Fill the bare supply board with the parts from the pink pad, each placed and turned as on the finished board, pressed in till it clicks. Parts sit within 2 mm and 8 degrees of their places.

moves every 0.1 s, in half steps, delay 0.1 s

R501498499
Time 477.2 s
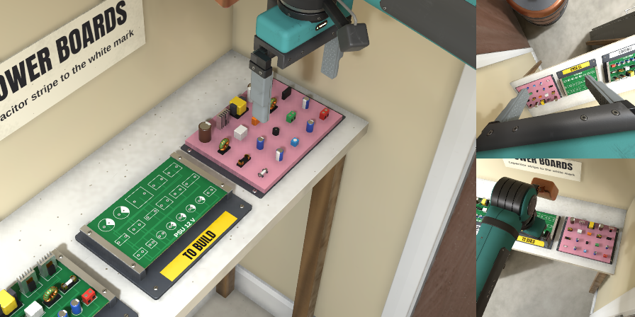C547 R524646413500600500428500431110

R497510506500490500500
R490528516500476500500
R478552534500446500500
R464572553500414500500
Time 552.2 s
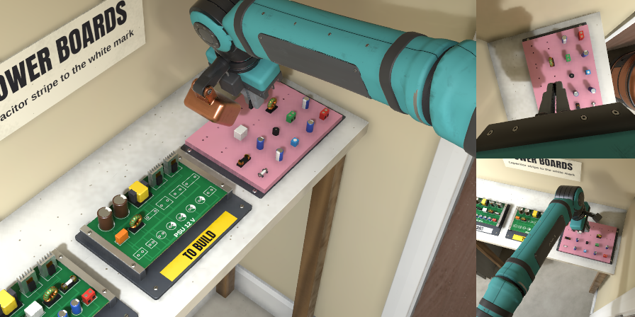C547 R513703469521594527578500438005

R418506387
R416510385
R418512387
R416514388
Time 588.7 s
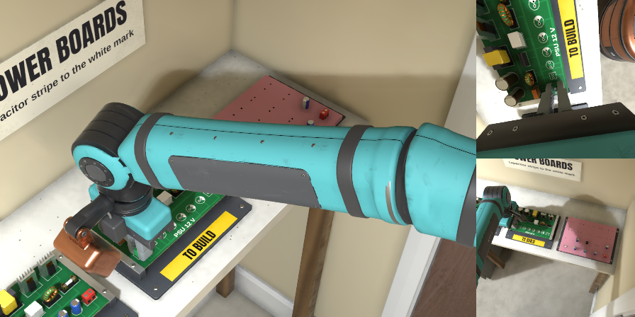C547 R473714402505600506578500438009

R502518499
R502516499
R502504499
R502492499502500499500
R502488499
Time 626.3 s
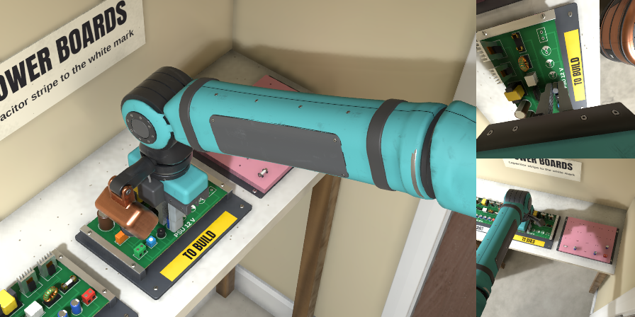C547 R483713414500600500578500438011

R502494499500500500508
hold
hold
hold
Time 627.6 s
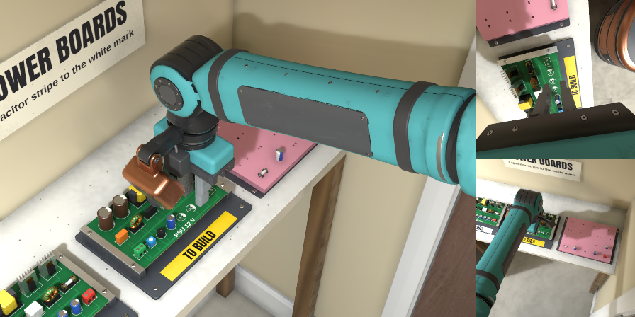C547 R494707424500600499578500438019

R590506582502500499503
R590510582
R590510582
R586510577
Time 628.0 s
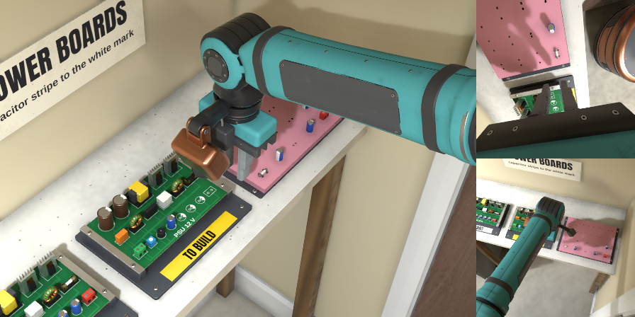C547 R509707438500600500579500438022

R579510571
R563510554
R545508538
R526504520
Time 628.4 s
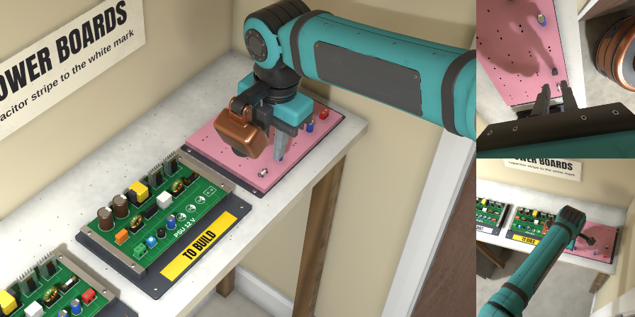C547 R522710450500600500578500438022

hold
hold
hold
hold
hold
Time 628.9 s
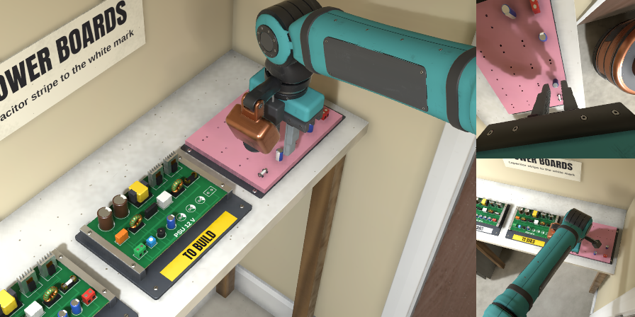C547 R525710453500600500578500438022

hold
R499498498
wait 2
R500510497
R500522497
R500530497
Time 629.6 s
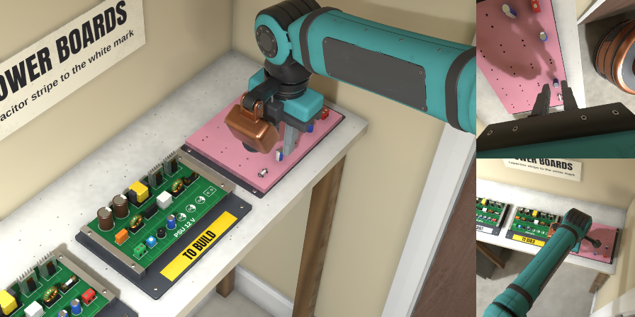C547 R525711453500600500578500438022

R502526499
R502516499
hold
hold
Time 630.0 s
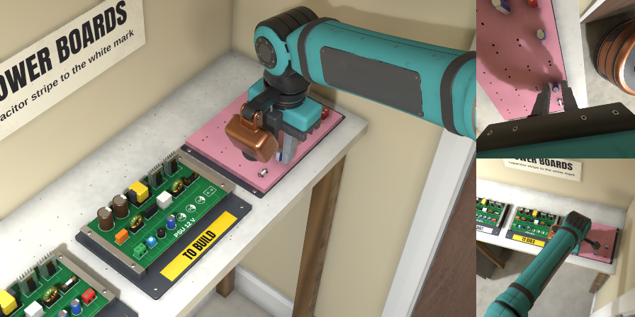C547 R525716453500600500578500438022

hold
R500498497500500500478
hold
hold
hold
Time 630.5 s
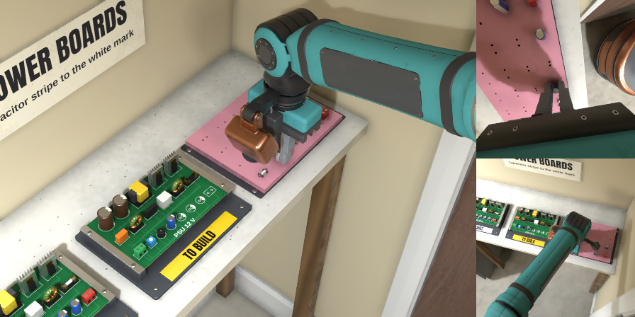C547 R525716453500600500578500438011

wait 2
R502490499
R499484498501502502500
R494480492501514502500
R486480486500534500500
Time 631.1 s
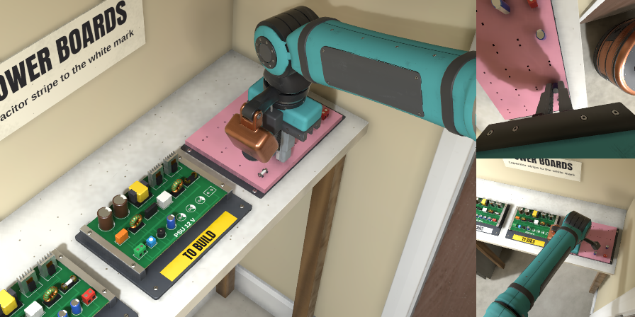C547 R525715453500600500578500438011

R471482472500566500500
R459482461500594500500
R451482453500614500500
R448484451500622500500
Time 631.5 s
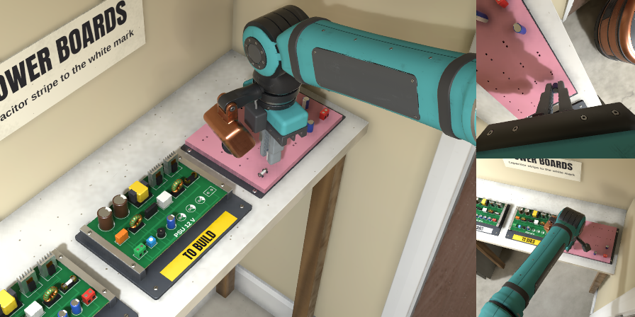C547 R520712448501600500548500412011

R449486452499626502500
R448488451500628502500
R450488452500628502500
R448490451500628500500
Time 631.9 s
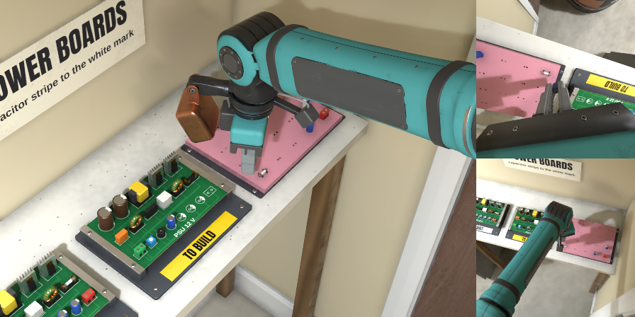C547 R511710440500600500476500403011

R450492452500628500500
R449492451500628500500
R448494452500628500500
R449494452500628500500
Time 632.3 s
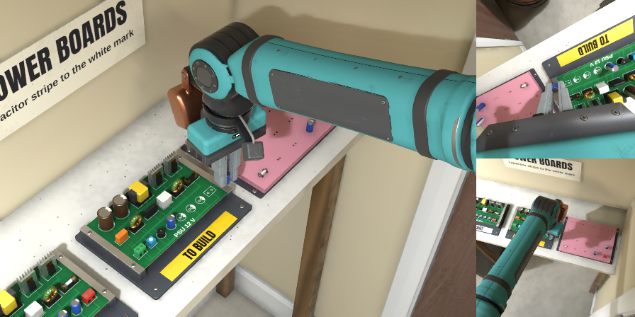C547 R502709432500600500416500445011

R448498452500628500500
R450498453500626500500
R451500454500618500500
R455500457500606500500
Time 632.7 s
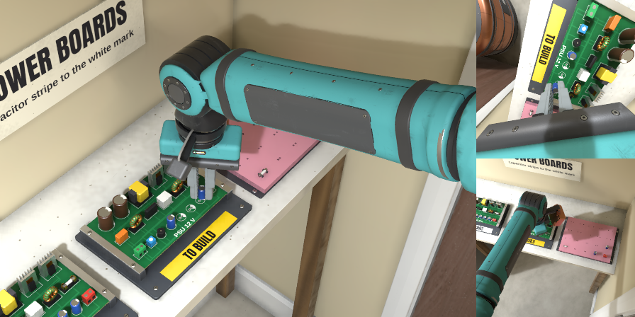C547 R493709424500600500401500516011

R465502466500582500500
R475504476500558500500
R488510486498532501500
R497512495
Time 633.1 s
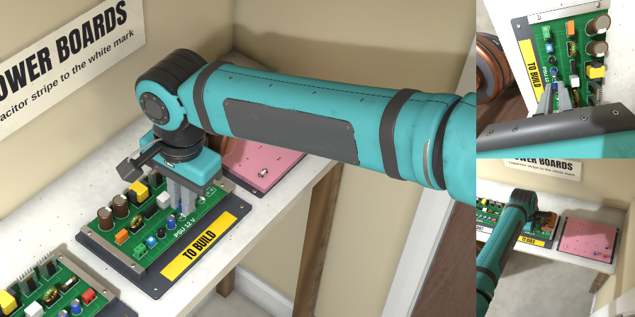C547 R487710419500600500419500559011

R500514497
R502514499
hold
hold
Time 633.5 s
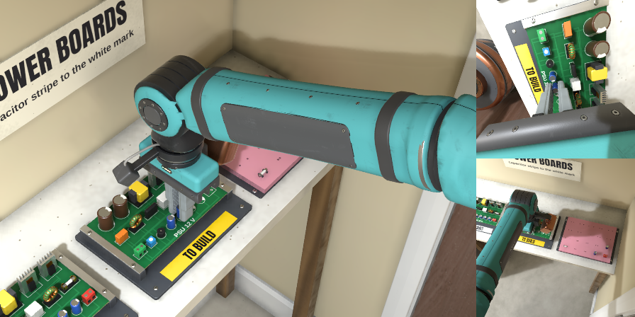C547 R487712418500600499421500562011

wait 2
R502504499
R502508499
R502514499
R502518499
hold
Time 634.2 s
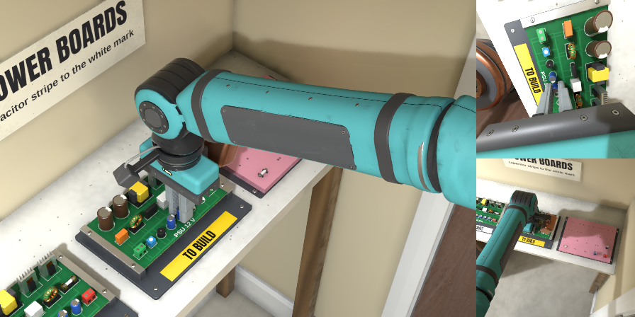C547 R487713419500600500421500562011

hold
R500506497
R500496497
R500494497
hold
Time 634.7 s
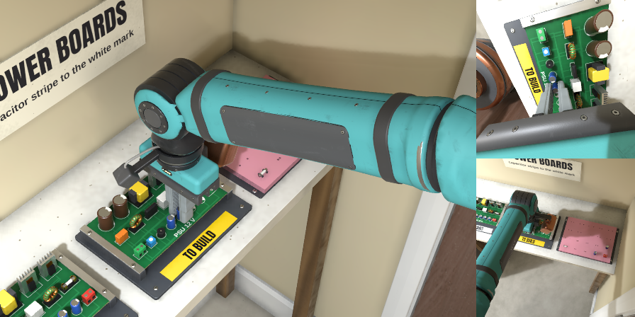C547 R487713419500600500421500562011

hold
R500494497500500500510
R500494497500500500508
hold
hold
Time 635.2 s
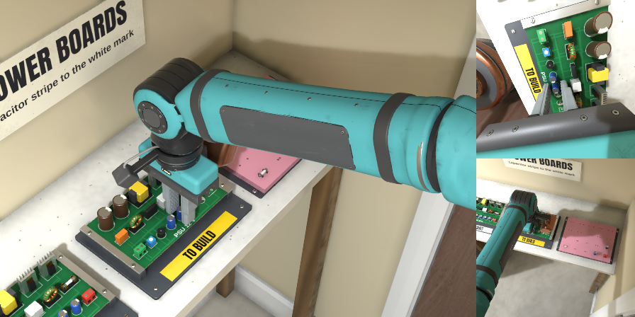C547 R486713418500600500421500562019

R503496500
R503486500
R504474502
R514466512502500499500
R528464526
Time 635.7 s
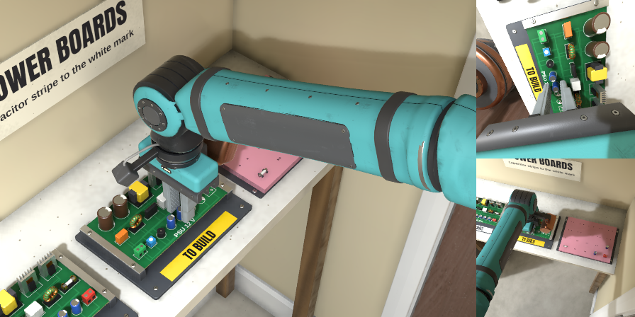C547 R487711418500600500421500562019

R554472552503500498500
R575478573506502498500
R591488587506500495500
R596492593508500494500
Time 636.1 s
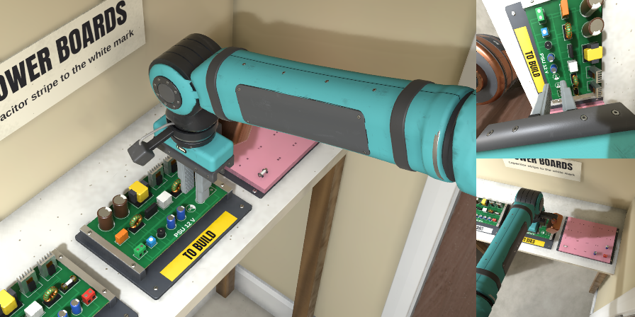C547 R494706426501600501421500562019

R596500592508500494500
R596502593508500494503
R596506593508500494500
R596508593508500494500
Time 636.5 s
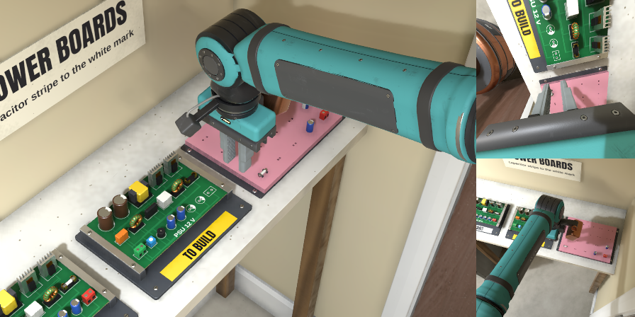C547 R509706441504600505421500562022

R597510594508500494500
R596510593508500494500
R591508589508500494500
R584508581
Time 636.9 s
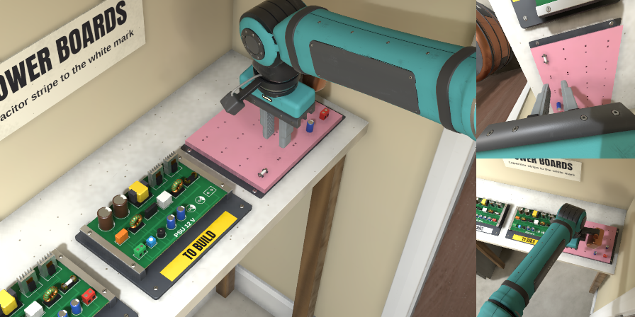C547 R525708457507599509421500562022

R565508563508500497500
R547506544
R526504523
hold
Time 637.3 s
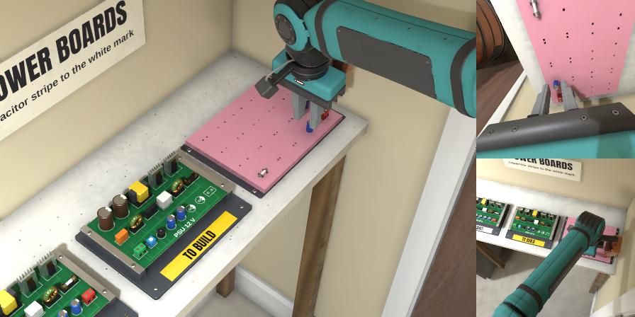C547 R537710469509599512421500562022

R504498502
hold
hold
R499510498
R499524498
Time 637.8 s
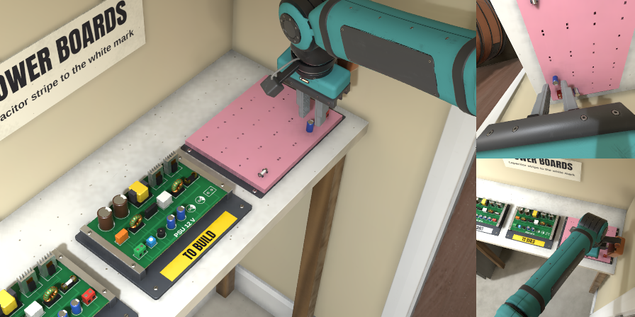C547 R539710471510599513421500562022

R500532497
R502528499
R502516499
hold
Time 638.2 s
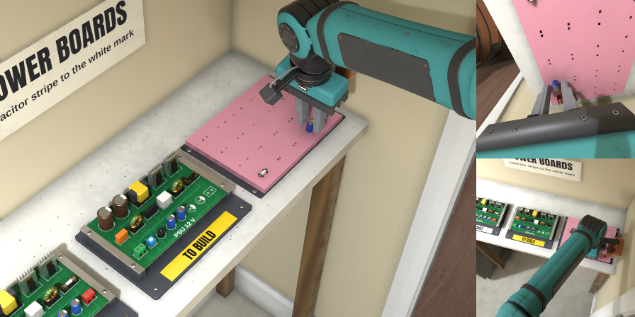C547 R539715471510599513421500562022

R500500497
hold
hold
R500496497500500500478
hold
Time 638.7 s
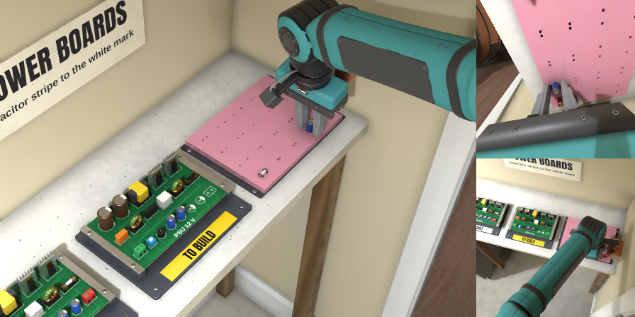C547 R539716471510599513421500562022

hold
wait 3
R502492499
R498484497
R490480487
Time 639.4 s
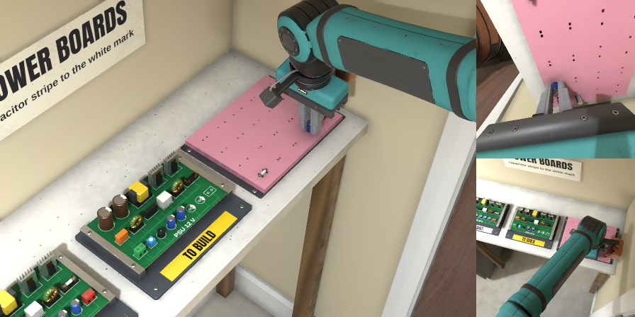C547 R539716470510599513421500562011

R475478474
R452480452
R431482432
R417484418
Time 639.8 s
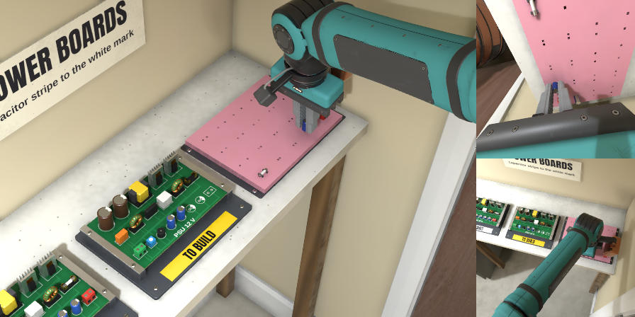C547 R535712467510599513421500562011

R414486413
R414488413
R415488414
R415490414
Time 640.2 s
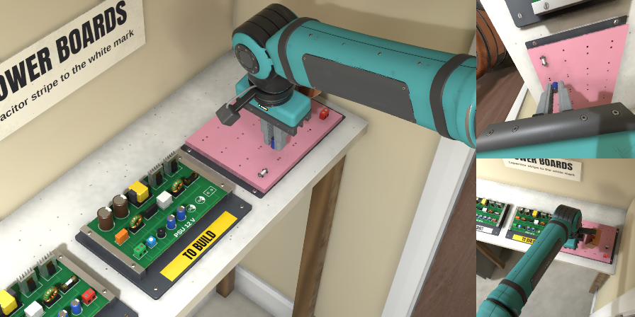C547 R521710453510599513421500562011

R415490414
R413492413
R415494414
R419496416
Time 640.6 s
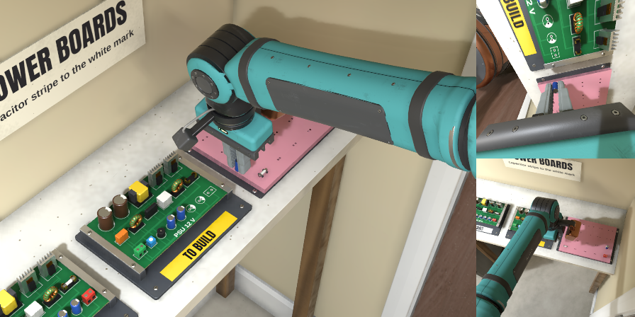C547 R507709439510599513421500562011

R425500424
R442502439
R459504458
R478508479
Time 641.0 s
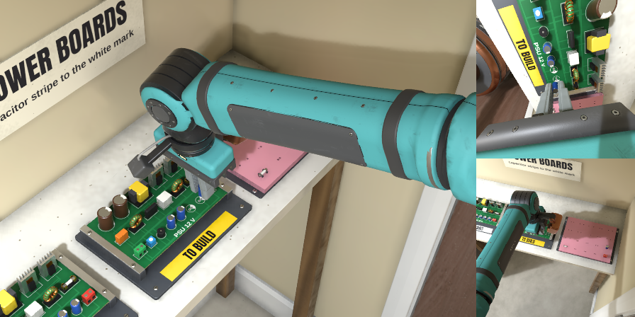C547 R493709426510599513421500562011

R490512490
R499514498
R502514499
hold
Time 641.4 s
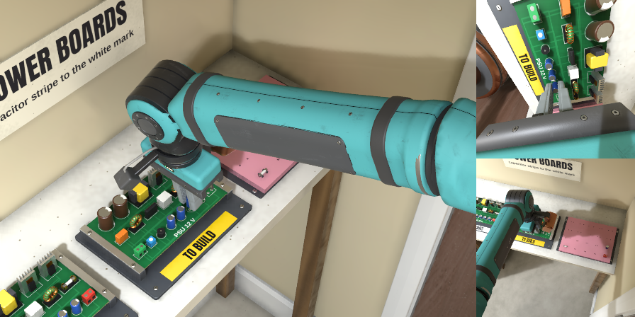C547 R490711423510599513421500562011

hold
hold
R503498500
hold
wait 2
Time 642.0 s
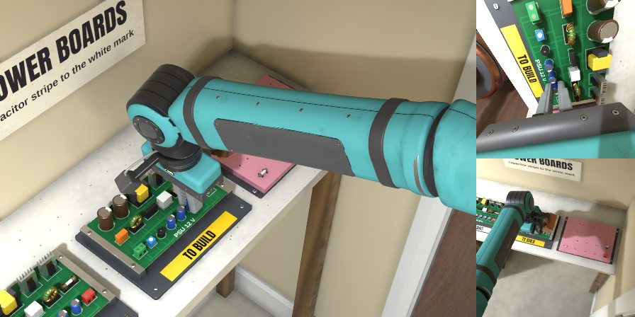C547 R490713423510599513421500562011

hold
R503498500
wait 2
R503504500
R503510500
R503514500
R503518500
hold
R503516500
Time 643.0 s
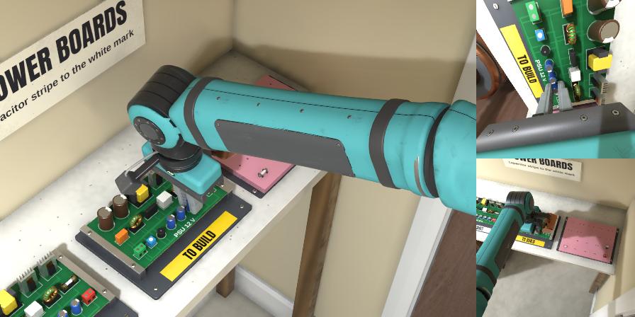C547 R490713423509599513421499562011

R503506500
R503498500
R503496500
hold
hold
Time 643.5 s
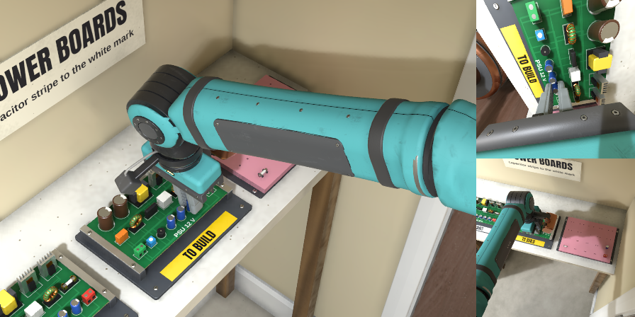C547 R490713423510599512421500562011

R503494500500500500510
R503494500500500500508
hold
R502498499
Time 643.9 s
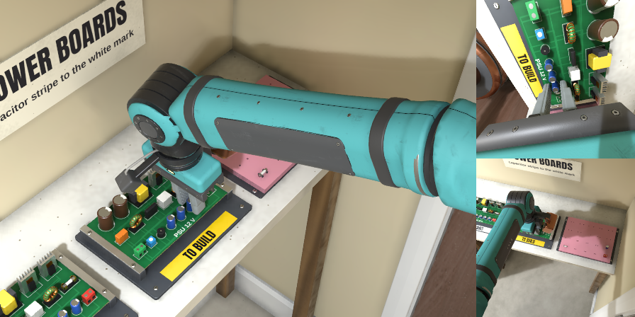C547 R490713423510599512421500562019

R502496499
R502488499
R503476500500498500500
R510466510498486501500
R520464525497468502500
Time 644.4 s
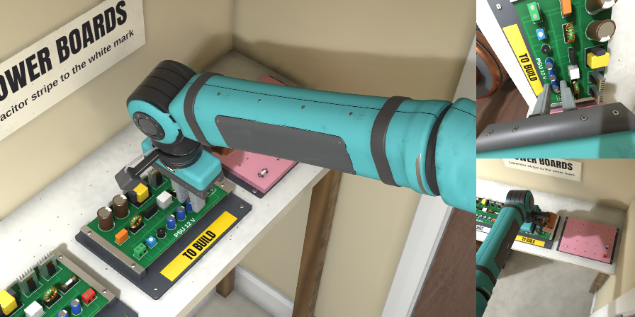C547 R491711423510599512421500561019

R534468545491440504500
R548474560487416506500
R557482569484400504500
R559488573484394504500
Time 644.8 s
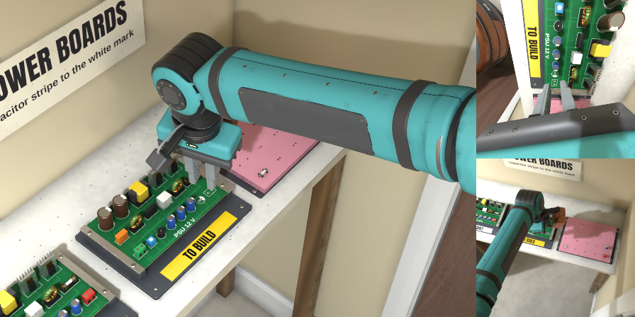C547 R496706431503600509405501530019

R558494575484390500500
R559498576484386497500
R561498578482382494500
R566502580484378492500
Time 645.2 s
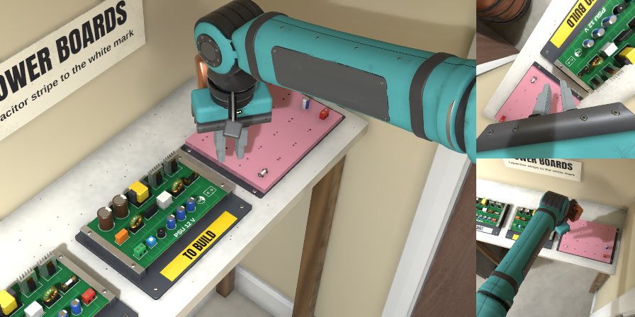C547 R506705444501600500406501466019

R565504583484376488503
R566506583487374484500
R566508584490372482500
R568508584494372480500
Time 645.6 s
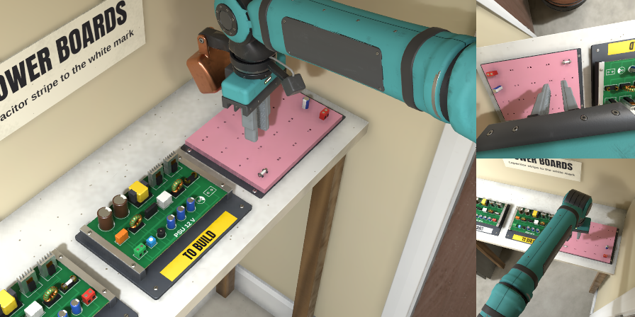C547 R517706458510599494452500412022

R568506584498372479500
R567508584502372479500
R564508582505374480500
R562508579509384483500
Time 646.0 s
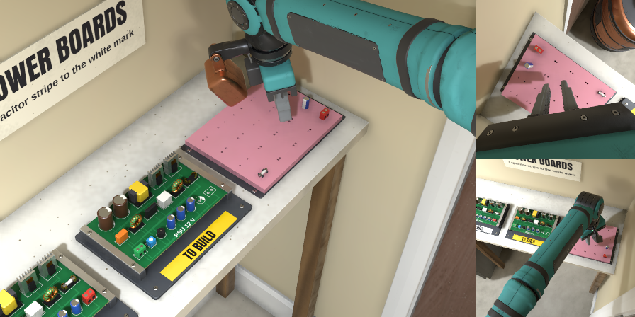C547 R528708472522597506525500403022

R557506572510398484500
R543504554510422490500
R529504538508448493500
R516500518506472497500
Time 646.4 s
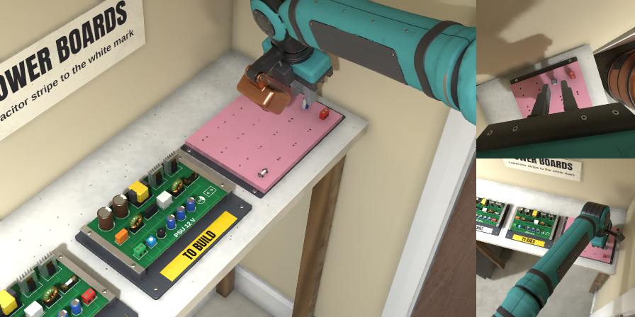C547 R537710484522595523573500432022

R505498506
hold
hold
hold
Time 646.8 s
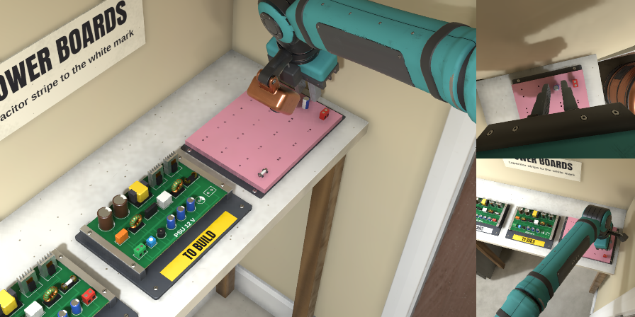C547 R538710486521594526579500438022

hold
hold
hold
R499496496
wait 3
R500506497
R500516497
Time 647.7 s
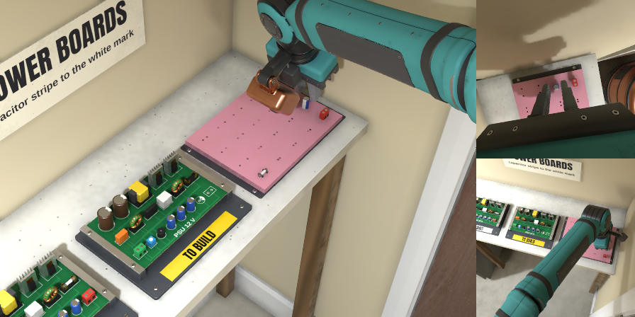C547 R538710486521594526579500438022

R500524497
R502526499
R500522500
R500516500
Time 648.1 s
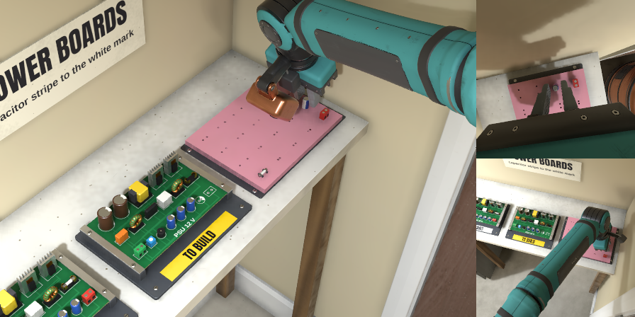C547 R538713485521594526578500438022

R500510497
hold
hold
hold
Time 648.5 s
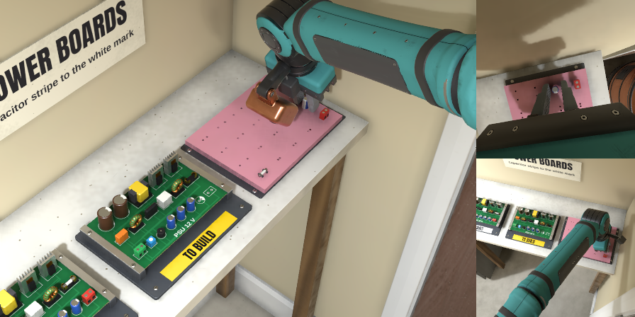C547 R538716486521594526578500438022

R500496500500500500478
hold
hold
R500498497
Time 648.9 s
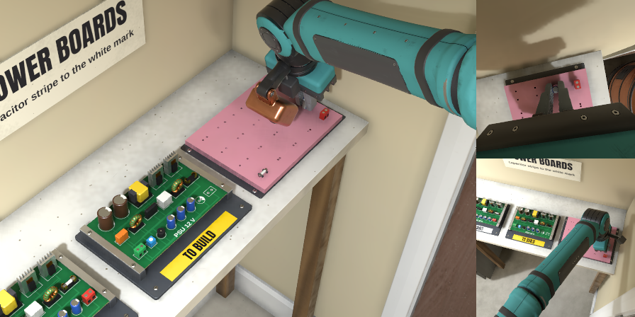C547 R538716486521594526579500438011

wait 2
R500490497
R499484496500502500500
R493480488500514500500
R483480475500534500500
R465482454500566500500
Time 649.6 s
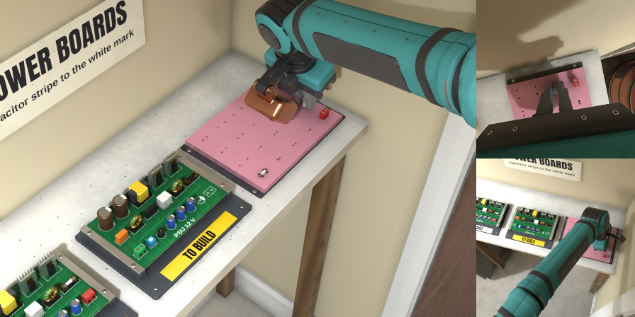C547 R538714485522594525576500435011

R452484436500594500500
R443486422500614500500
R440488417500624500500
R439488416498628499500
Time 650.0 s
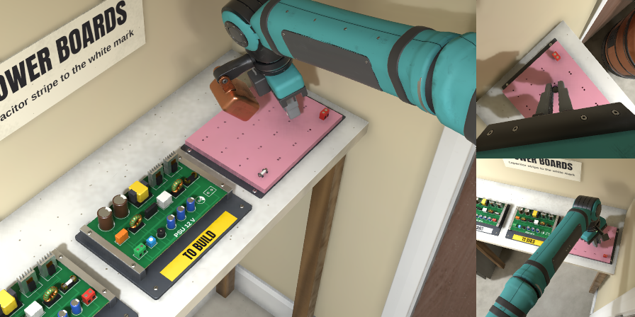C547 R530712474531594511532501405011

R438490416498628500500
R437490417498628500500
R439490416500628500500
R440490417498628501500
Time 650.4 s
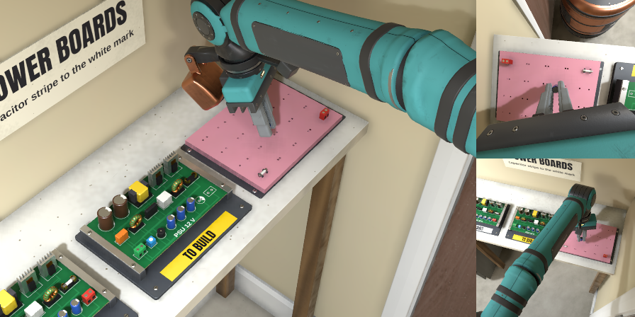C547 R519710461531594487459501409011

R439492417498628501500
R439492416498630501500
R439494417499630502500
R438494417501630503500
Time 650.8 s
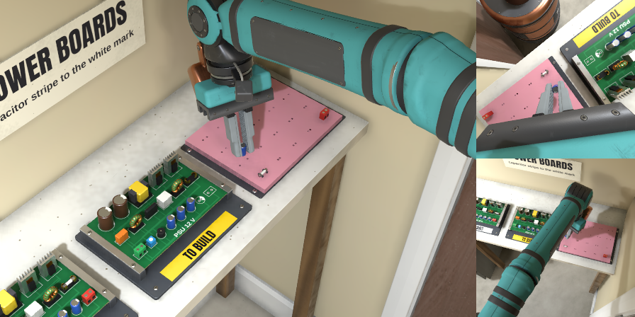C547 R509709447514594469408501462011

R439496419501626502500
R442496421500618502500
R446498428500606502500
R459500442500582500500
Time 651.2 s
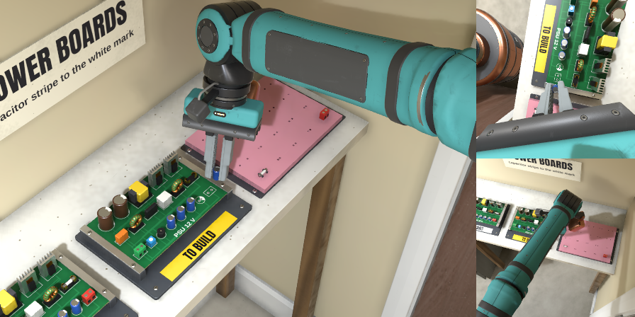C547 R498709433489594469405500532011

R469504459500558500500
R484508477500532500500
R493512490
R499512496
